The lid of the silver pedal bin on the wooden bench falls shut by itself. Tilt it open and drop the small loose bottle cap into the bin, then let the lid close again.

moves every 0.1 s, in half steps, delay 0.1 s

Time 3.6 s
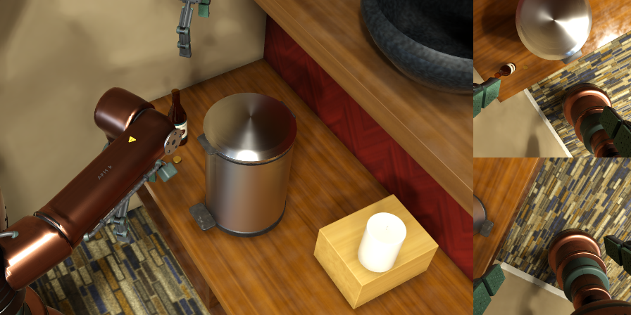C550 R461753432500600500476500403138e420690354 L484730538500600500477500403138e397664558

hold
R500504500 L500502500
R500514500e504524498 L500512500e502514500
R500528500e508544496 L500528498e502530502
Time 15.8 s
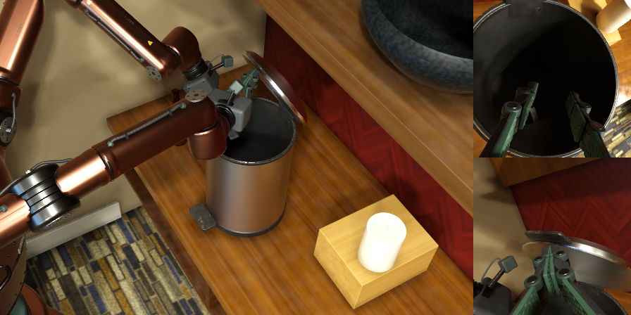C550 R518755531538517591592500462000e421733423 L507805538552583479492481402046e394711567

L498498500
L494488504500500504500
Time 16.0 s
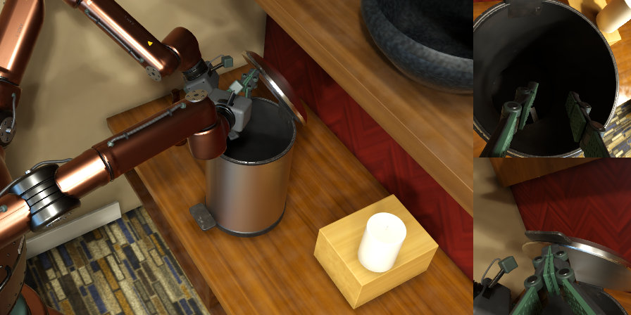C550 R518755531538517591592500462000e421733423 L507805538552583479492481402046e394711567

R498500498 L486474507502500506509
R490508494 L469452519505500512500
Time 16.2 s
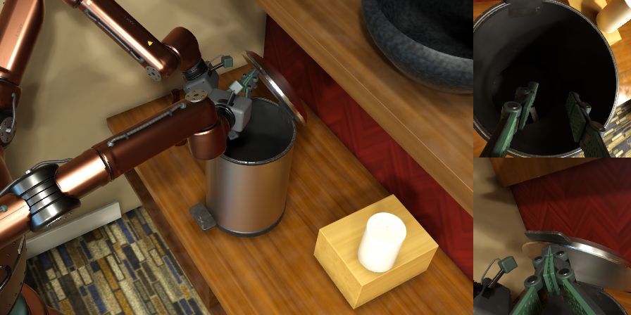C550 R518755531538517591592500462000e421733423 L507804538551583479492481402046e394710567

R479518485 L453436528507500516512
R459536472 L432422541511500525500
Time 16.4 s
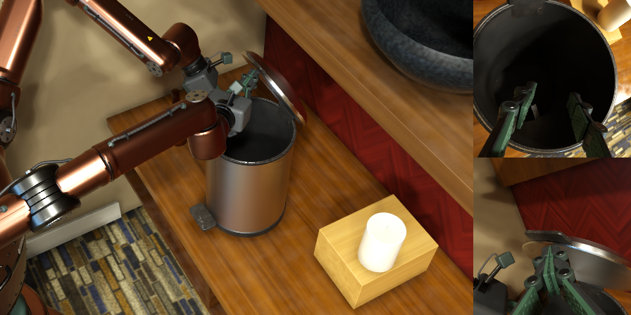C550 R518756531538517591592500462000e421733422 L505802539549585480493481402054e392709567

R440554461 L415422554513500531500
R424574455 L403430568514500537500e457462478
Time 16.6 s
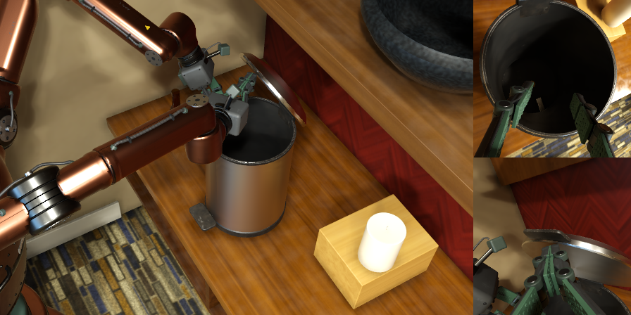C550 R516758530538517591592500461000e422729417 L501796542545588482494483402060e388706566

R416590450 L396442575514500541500e462476488
R416602452 L400458578514500541500e472492499
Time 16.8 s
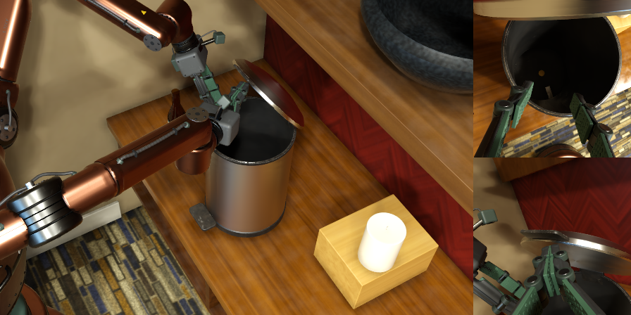C550 R510764526539517591592500461000e426726407 L494790547537592486495487401060e384702564

R420612454 L409470574514500539500
R428618459 L425480561513500531500
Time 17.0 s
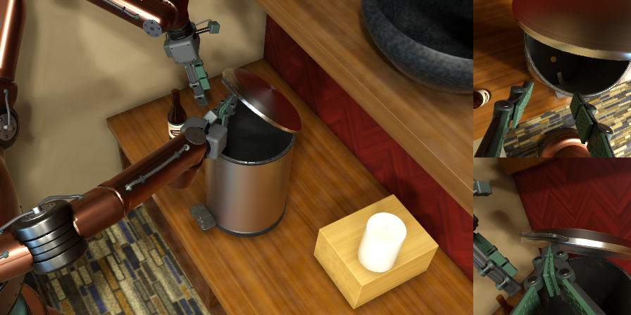C550 R504772522539517590592500460000e430729395 L485786553527596489497490401060e381701563

R438622463 L446486544509500522500
R449620468 L467492527505500514500
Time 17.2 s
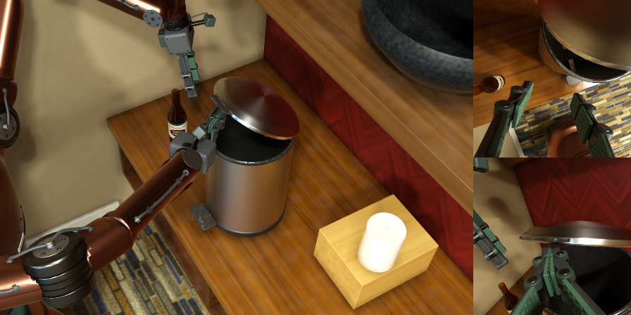C550 R497781519539517591592500461000e435740385 L479784559518598493498493400060e380701563

R459614476
R471594483
